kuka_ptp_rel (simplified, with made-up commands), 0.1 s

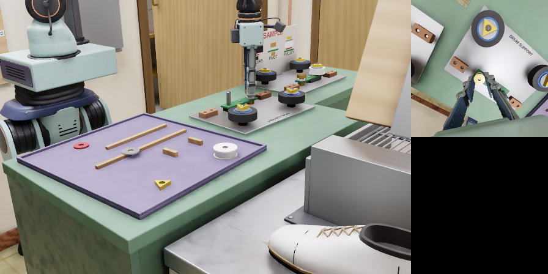R joints -60 49 -33 87 31 54 148, 471 348 57, 0 0 -100, 76 -65 0, 28. Torso joints 429. Base. Camera 1318 -659 417, -67 65 -36, 71 71 -4

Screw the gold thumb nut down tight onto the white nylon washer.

PTP_REL {A1 0.10, A2 -0.04, A3 0.10, A4 0.01, A5 -0.05, A6 -0.02, A7 -0.24}
GRIP(38.2)
